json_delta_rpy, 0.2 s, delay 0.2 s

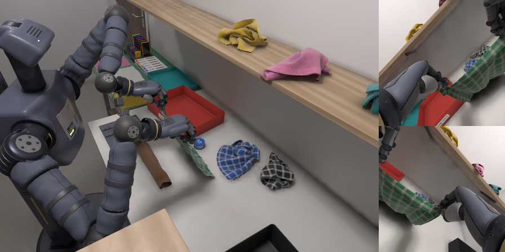R 534 -160 1063, 45 18 -87, 75 46 48, 0, tips 18 48 122, 18 58 126, 4 49 123, -13 48 121, -27 50 109. L 458 31 1064, 45 17 -88, -86 -17 -47, 0, tips 13 -43 125, 24 -46 124, 6 -50 126, -10 -43 56, -22 -42 51. Base. Camera 488 -759 1588, 7 78 -62, 100 -8 1

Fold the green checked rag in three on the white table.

{"right": {"position": {"x": -2.2, "y": -0.1, "z": -13.6}, "rotation": {"roll": -0.6, "pitch": 2.0, "yaw": 0.0}}, "left": {"position": {"x": -1.6, "y": -0.2, "z": -13.6}, "rotation": {"roll": -0.8, "pitch": 1.7, "yaw": 0.1}}}
